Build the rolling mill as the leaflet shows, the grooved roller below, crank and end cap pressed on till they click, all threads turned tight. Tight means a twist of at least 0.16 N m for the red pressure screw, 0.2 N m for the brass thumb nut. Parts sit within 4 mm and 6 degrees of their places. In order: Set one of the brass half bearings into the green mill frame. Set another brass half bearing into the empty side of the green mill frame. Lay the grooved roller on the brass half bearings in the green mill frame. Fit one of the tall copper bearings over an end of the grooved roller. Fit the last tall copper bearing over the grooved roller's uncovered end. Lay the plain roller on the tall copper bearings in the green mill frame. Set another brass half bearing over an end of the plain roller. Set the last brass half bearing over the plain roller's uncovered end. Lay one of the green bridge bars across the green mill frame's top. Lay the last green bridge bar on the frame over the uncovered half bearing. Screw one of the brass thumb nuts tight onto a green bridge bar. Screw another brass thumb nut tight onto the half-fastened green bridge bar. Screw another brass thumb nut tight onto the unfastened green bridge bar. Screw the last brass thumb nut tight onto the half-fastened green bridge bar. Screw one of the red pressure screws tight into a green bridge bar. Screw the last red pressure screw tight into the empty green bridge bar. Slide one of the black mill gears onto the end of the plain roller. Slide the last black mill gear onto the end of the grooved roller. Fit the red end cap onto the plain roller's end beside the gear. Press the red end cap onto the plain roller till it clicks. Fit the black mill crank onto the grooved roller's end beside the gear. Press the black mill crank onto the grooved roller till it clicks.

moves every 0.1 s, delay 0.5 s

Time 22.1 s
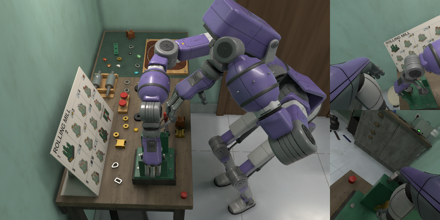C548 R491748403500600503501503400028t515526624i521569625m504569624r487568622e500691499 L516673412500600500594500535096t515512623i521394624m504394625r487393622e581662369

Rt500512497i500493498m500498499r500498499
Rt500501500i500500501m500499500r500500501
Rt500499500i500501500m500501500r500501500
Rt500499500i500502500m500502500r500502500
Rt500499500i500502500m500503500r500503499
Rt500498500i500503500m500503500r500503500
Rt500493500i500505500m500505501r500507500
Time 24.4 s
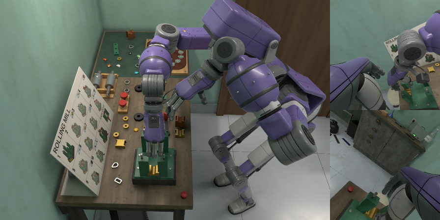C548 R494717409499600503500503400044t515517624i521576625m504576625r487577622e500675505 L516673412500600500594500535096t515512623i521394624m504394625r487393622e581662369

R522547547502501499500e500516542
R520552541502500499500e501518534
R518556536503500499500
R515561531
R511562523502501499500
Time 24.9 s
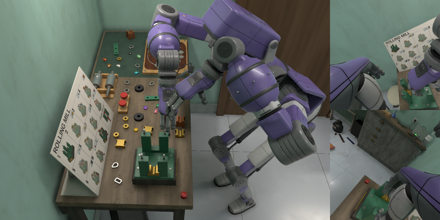C548 R504714432499600506499506400044t515517624i521576625m504576625r487577622e499670530 L516673412500600500594500535096t515512623i521394624m504394625r487393622e581662369

R507557515e498530505
R504546508e498523501
R502530503
R501514501
hold
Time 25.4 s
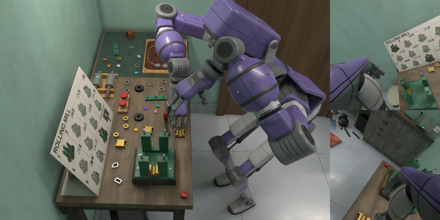C548 R516742455500600509497509400044t515517624i521576625m504576625r487577622e499681547 L516673412500600500594500535096t515512623i521394624m504394625r487393622e581662369

hold
hold
R500501500
R499503500
R499505500
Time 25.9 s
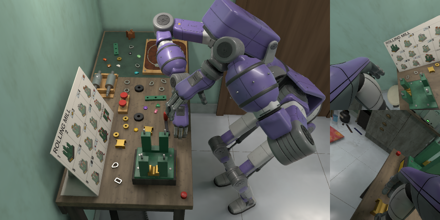C548 R518763460501599510497510401044t515517624i521576625m504576625r487577622e498692548 L516673412500600500594500535096t515512623i521394624m504394625r487393622e581662369

R500506500
R500506500
R500506500
R500506500
R500506500
R500506500
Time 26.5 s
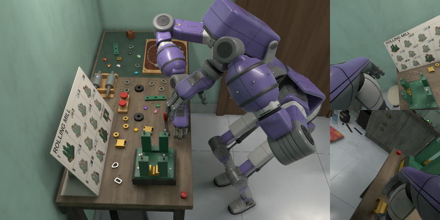C548 R518764460501599510497510401044t515517624i521576625m504576625r487577622e498693548 L516673412500600500594500535096t515512623i521394624m504394625r487393622e581662369

R500506500
R500505500
R500503500
hold
hold
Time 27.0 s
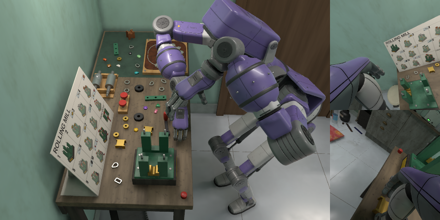C548 R518767460501599510497510401044t515517624i521576625m504576625r487577622e498695548 L516673412500600500594500535096t515512623i521394624m504394625r487393622e581662369

Rt500505500i500496500m500496500r500495500
Rt500510500i500490500m500490500r501490500
Rt500506500i500494500m500494500r500494500
Rt500507499m500500499r500497500
Rt501515496i500495498m500500499
Rt502523493i500489496m501497498
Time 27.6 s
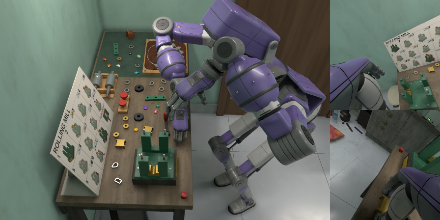C548 R518769460501599510497510401044t515517624i521576625m504576625r487577622e498696548 L516673412500600500594500535096t515512623i521394624m504394625r487393622e581662369

Rt502520494r501496499
Rt502521494i499484496m500492499r501495499
Rm500493499
hold
Rt501522493i500485496r500496499
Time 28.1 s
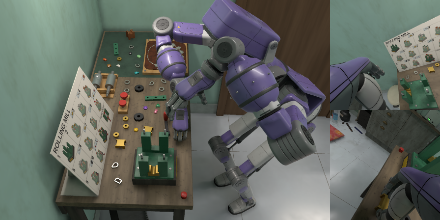C548 R518769460501599510497510401029t515526624i521570625m504571624r487570622e498696548 L516673412500600500594500535096t515512623i521394624m504394625r487393622e581662369

R500494499
R500480499
R498462498500499501500
R495446495e503464499
R490435489500498500500e503459496 Le502496500
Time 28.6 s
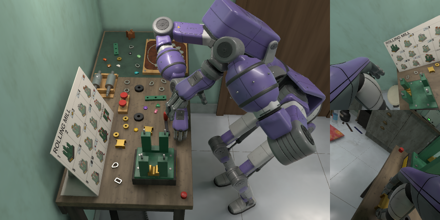C548 R518769460501599510497510401028t516526624i520569625m504569625r488568622e498696548 L516673412500600500594500535096t515512623i521394624m504394625r487393622e581662369

R485432482500498499500e503462492
R481437478501498499500e502470485
R474437471500498500500e501473478
R470445465500497499500e499481468
R466458460t500522493e498487461
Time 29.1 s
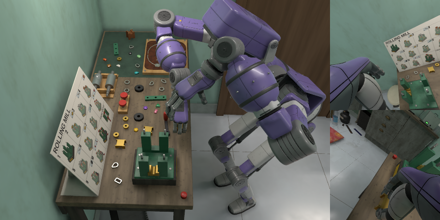C548 R517755459500599510497510401028t516526624i521569625m504569625r488568622e498688548 L516673412500600500594500535096t515512623i521394624m504394625r487393622e581662369

R467476461500498500500
R471494467
R478512476
R486525486499500500500
R493527493
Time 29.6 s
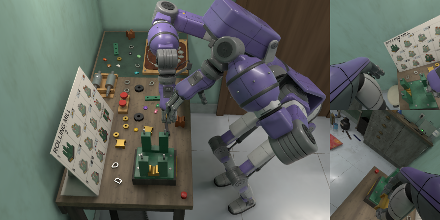C548 R504720444501599511502511401028t516526624i521569625m504569625r488568622e499672539 L516673412500600500594500535096t515512623i521394624m504394625r487393622e581662369

R497517498
hold
hold
hold
R500500500500500501500
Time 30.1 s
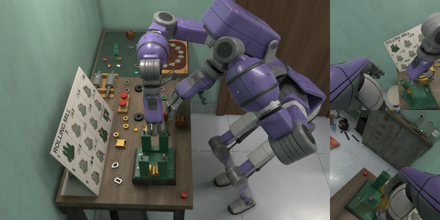C548 R492721431501599511504511401028t516526624i521569625m504569625r488568622e497675523 L516673412500600500594500535096t515512623i521394624m504394625r487393622e581662369

R501502501500501502500
R502504501499501502500e501495504
R501505501e500499502
R500505500e500500501
R500506500e500501500
R501505500t499522493e500501501
